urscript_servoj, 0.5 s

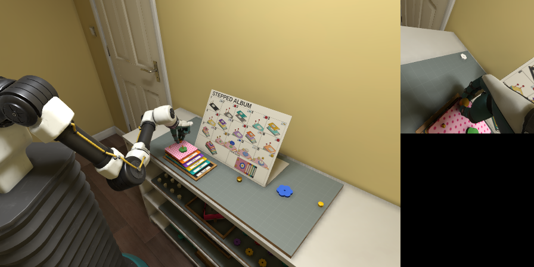R joints 6 26 95 14 -66 22, 478 -411 885, 0 0 -100, 95 -31 0, 15, tips 15 30 124, 23 60 125, 7 61 126, -10 40 66, -21 39 59. Torso joints 440. Base. Camera -468 -675 1558, 82 14 -56, 11 -99 -8
servoj([0.1050, 0.4601, 1.6568, 0.2364, -1.1484, 0.3786])
rq_move(215)
set_thumb([0.015, 0.030, 0.124])
set_index([0.023, 0.060, 0.125])
set_middle([0.007, 0.061, 0.126])
set_ring([-0.010, 0.040, 0.066])
set_little([-0.021, 0.039, 0.059])
set_torso([0.440])
set_base([0.000, 0.000, 0.0000])

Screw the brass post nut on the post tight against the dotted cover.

servoj([0.1445, 0.3538, 1.6139, -0.0355, -1.2362, 0.6651])
rq_move(255)
set_thumb([0.018, 0.056, 0.115])
set_index([0.022, 0.048, 0.121])
set_middle([0.005, 0.046, 0.119])
set_ring([-0.010, 0.040, 0.060])
set_little([-0.020, 0.039, 0.054])
